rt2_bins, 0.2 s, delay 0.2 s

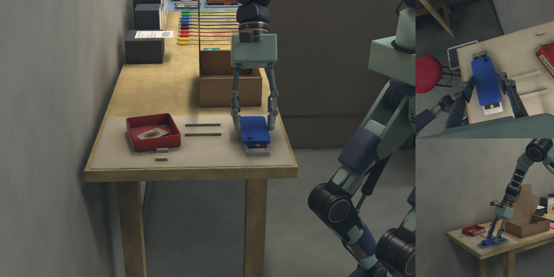R 544 7 39, 24 41 -88, 87 -50 1, 58. Camera 1170 873 524, -45 -77 -44, -86 51 -1

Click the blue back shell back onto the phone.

0 128 128 136 128 128 128 166
